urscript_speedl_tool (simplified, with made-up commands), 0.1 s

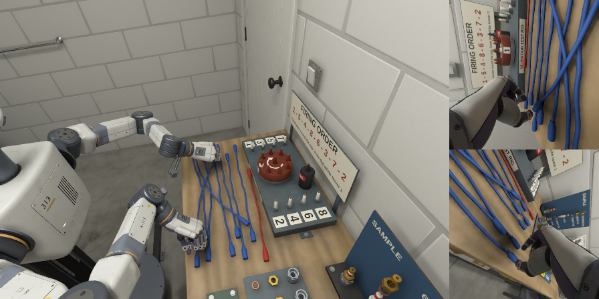R -163 709 334, 4 89 -45, 100 0 9, 13, tips 15 27 125, 15 67 126, 6 43 74, -10 40 66, -22 39 60. L -120 703 737, 21 73 65, -95 0 31, 13, tips 15 -27 125, 15 -67 126, 6 -44 75, -10 -40 66, -21 -39 60. Base. Camera 1580, -7 67 74, 100 10 0

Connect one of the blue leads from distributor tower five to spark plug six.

right: speedl(in_tool([-0.003, 0.005, 0.000, 0.00, 0.00, 0.00]), a=5)
right: rq_move(220)
right: set_thumb([0.000, 0.000, 0.000])
right: set_index([0.000, 0.000, 0.000])
right: set_middle([0.000, 0.000, 0.000])
right: set_ring([0.000, 0.000, 0.000])
right: set_little([0.000, 0.000, 0.000])
left: speedl(in_tool([0.004, -0.003, 0.003, 0.00, 0.00, 0.00]), a=5)
left: rq_move(220)
left: set_thumb([0.000, 0.000, 0.000])
left: set_index([0.000, 0.000, 0.000])
left: set_middle([0.000, 0.000, 0.000])
left: set_ring([0.000, 0.000, 0.000])
left: set_little([0.000, 0.000, 0.000])
set_base([0.000, 0.000, 0.00])
